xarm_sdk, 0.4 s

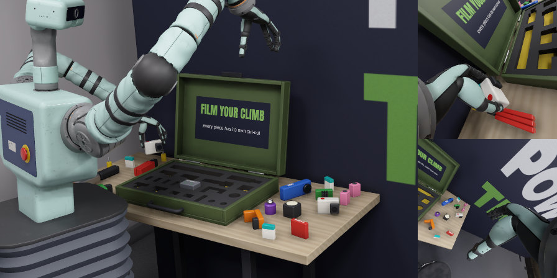R 377 -445 526, 0 0 -100, 100 0 0, 81, tips 13 -10 103, 18 89 104, 3 90 105. L 515 300 109, -2 -13 -99, -92 38 -3, 59, tips 12 -4 105, 17 -77 107, 4 -73 105. Base. Camera -648 -1624 780, 57 77 -29, 79 -61 -6
right.set_servo_cartesian([376.6, -444.9, 525.8, 179.9, 0.1, 89.9])
right.set_gripper_position(850)
right.move_thumb(12.6, -10.3, 103.3)
right.move_index(17.8, 89.0, 104.3)
right.move_middle(3.4, 89.6, 105.3)
left.set_servo_cartesian([514.9, 299.6, 108.5, -178.0, -7.3, -112.7])
left.set_gripper_position(618)
left.move_thumb(12.2, -3.8, 104.5)
left.move_index(17.1, -77.1, 107.5)
left.move_middle(3.9, -73.0, 105.3)
base.move(0.0, 0.0, 0.0)

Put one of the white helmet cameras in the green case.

right.set_servo_cartesian([376.6, -444.7, 525.9, 179.9, 0.1, 90.0])
left.set_servo_cartesian([502.7, 251.8, 115.0, -177.2, -8.9, -130.7])
left.set_gripper_position(460)
left.move_thumb(13.8, -32.7, 100.6)
left.move_index(16.7, -69.1, 107.5)
left.move_middle(4.2, -63.7, 104.2)
